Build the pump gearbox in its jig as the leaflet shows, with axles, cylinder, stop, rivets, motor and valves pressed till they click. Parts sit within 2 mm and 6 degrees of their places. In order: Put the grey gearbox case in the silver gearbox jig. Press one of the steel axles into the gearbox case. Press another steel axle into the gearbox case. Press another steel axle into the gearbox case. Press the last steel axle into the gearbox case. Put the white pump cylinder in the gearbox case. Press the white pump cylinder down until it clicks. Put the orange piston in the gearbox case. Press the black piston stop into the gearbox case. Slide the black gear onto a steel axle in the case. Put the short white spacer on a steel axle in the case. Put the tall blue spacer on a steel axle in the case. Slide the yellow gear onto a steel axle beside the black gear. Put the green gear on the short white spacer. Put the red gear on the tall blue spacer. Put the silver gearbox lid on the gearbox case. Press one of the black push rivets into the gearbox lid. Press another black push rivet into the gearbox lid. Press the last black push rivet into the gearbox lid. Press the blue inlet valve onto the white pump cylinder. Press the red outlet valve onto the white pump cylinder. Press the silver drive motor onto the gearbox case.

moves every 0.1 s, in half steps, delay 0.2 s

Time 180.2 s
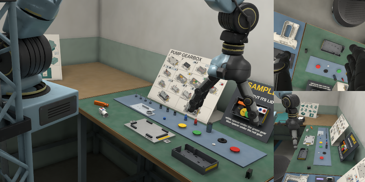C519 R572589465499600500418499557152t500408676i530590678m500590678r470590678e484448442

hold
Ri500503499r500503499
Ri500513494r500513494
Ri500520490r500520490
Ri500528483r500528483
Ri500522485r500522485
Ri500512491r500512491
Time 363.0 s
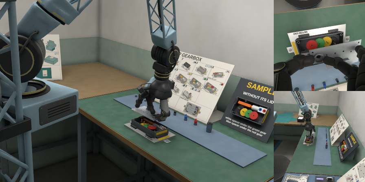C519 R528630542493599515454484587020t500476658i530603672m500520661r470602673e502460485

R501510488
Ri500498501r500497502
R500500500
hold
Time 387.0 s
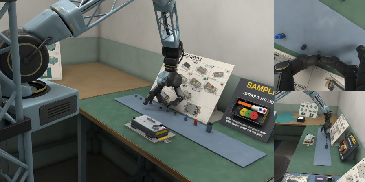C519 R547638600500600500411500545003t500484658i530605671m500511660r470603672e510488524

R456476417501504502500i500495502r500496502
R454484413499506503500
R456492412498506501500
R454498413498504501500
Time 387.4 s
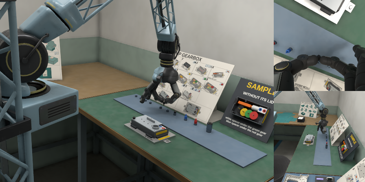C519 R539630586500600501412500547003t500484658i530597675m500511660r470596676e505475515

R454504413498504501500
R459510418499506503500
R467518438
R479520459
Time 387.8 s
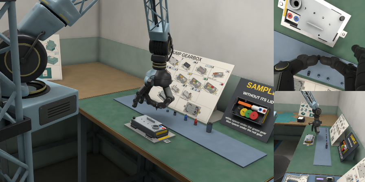C519 R530629568501600501414500551003t500484658i530595676m500511660r470595676e499465507

R490514480
hold
hold
R501500502
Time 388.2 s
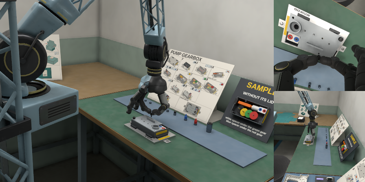C519 R524633558500600501415499552003t500484658i530595676m500511660r470595676e498463505

hold
hold
R500500500499500498500
R500504500498500496500
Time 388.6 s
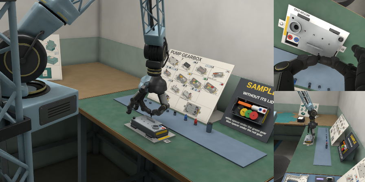C519 R525633558499600500415499552003t500484658i530595676m500511660r470595676e499464505

R500506500498500496500
R500506500
R500504500499500498500
R500504500
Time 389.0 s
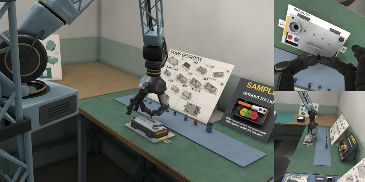C519 R525634558501600499415501552003t500484658i530595676m500511660r470595676e498464507

R500504500
R500504500
R500504500
R500508500
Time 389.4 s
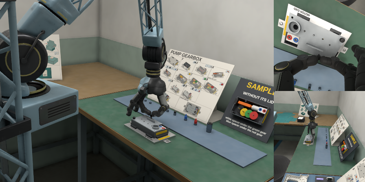C519 R525635558502600499415502552003t500484658i530595676m500511660r470595676e497464509

R500510500
hold
R500502500
hold
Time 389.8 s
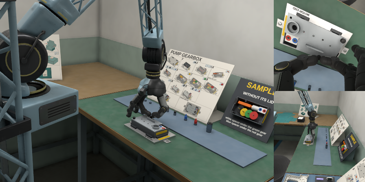C519 R525637558502600499415502552003t500484658i530595676m500511660r470595676e498465510

hold
R500506500t500508495i500501500m500488493r500501499
R500510500t500512493i500502499m500482489r500502499
R500514500t500513492i500501500m500480488r500501499
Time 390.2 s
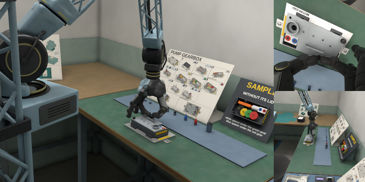C519 R525637558502600499415502552003t500484658i530595676m500511660r470595676e498465510

R500518500i500499500r500499500
hold
Rm500479487
hold
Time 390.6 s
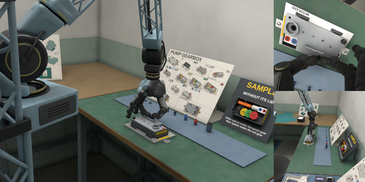C519 R524637558502600499415502552004t500484658i530595676m500511659r470595676e498465510

hold
R501510502t500507497m500489495
R501506502t500500501m500499500
R500502500t500499500m500500501
R500498500m500501500
Rt500498500m500502500
R500496500t500498500i500502499m500503500r500502499
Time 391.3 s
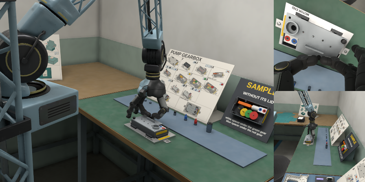C519 R524637558502600499415502552004t500484658i530595676m500511660r470595676e498465510

R500490500t500497500i500514493m500505500r500514492
R504482503t500498500i500517491r500520489
R516476519500496500500i500520488r500518489
R535476538500492500500i500517488r500513491
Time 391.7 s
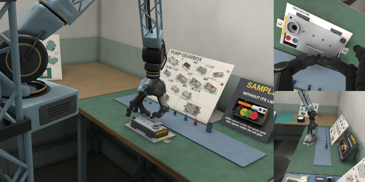C519 R525635558502600499415502552011t500481658i530606670m500516660r470606670e497464509

R554482558499488503500i500512491r500511492
R567490572501486502500i500507494
R571498579501484502500r500505496
R571502579500482500500i500502498r500502498
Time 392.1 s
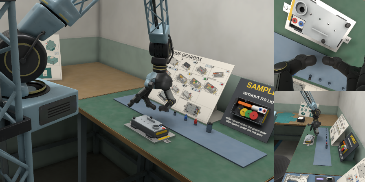C519 R533631568501600499411501546013t500481658i530622659m500517660r470621660e500466508

R570510577502484499500
R566518574503484501500r500503497
R551526557502488499500r500504496
R534528537502492499500
